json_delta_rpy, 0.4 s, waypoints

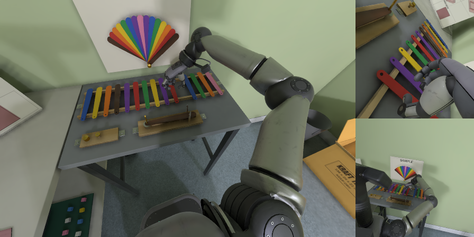R 525 -157 43, 0 0 -100, 17 99 0, 17, tips 14 18 91, 14 59 92, 5 36 63, -8 34 55. Base. Camera 122 -27 390, 58 -21 -79, -34 -94 0

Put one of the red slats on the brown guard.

{"arm": {"position": {"x": 4.8, "y": -2.5, "z": -5.3}, "rotation": {"roll": 0.0, "pitch": -0.2, "yaw": 3.4}, "grip": 0.17, "thumb": {"thumb_x": -0.1, "thumb_y": 1.6, "thumb_z": -0.2}, "index": {"index_x": 0.1, "index_y": -1.7, "index_z": -0.2}, "middle": {"middle_x": 0.0, "middle_y": 0.0, "middle_z": -1.0}, "ring": {"ring_x": 0.0, "ring_y": 0.0, "ring_z": 1.0}}}
